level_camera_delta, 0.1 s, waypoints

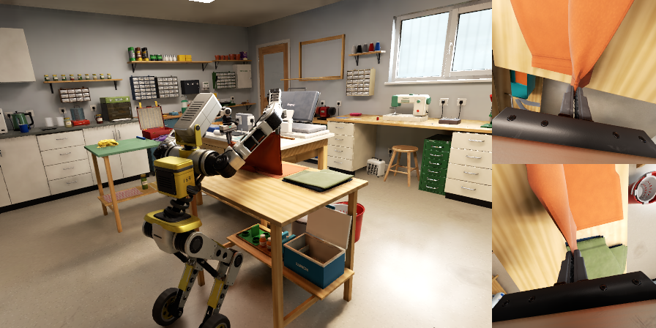R 167 278 1608, 6 100 5, 77 -7 63, 3. L -131 385 1933, 5 100 5, -77 7 -63, 4. Base. Camera 549, -1 27 96, 100 5 0

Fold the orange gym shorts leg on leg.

R468485474496500506497 L482495484496500505496 B499500500
